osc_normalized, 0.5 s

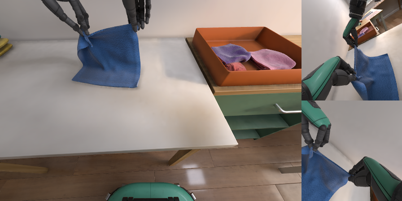R 638 53 951, 20 3 -98, 96 19 20, 0, tips 13 44 124, 22 52 126, 2 51 126, -12 47 122, -27 49 109. L 632 220 940, 9 -21 -97, -41 88 -23, 0, tips 16 -43 125, 21 -56 127, 1 -52 127, -13 -47 122, -28 -49 109. Base. Head 0 32. Camera 246 0 1086, 59 0 -81, 0 -100 0

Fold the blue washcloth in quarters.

[0.245, 0.010, -0.240, -0.005, 0.036, 0.000, 0.99, 0.000, 0.000, 0.000, 0.000, 0.000, 0.000, 0.000, 0.000, 0.000, 0.000, 0.000, 0.000, 0.000, 0.000, 0.000, 0.244, 0.007, -0.240, 0.036, 0.021, 0.099, 1.00, 0.000, 0.000, 0.000, 0.000, 0.000, 0.000, 0.000, 0.000, 0.000, 0.000, 0.000, 0.000, 0.000, 0.000, 0.000, 0.000, 0.000, 0.000, 0.000, 0.000]
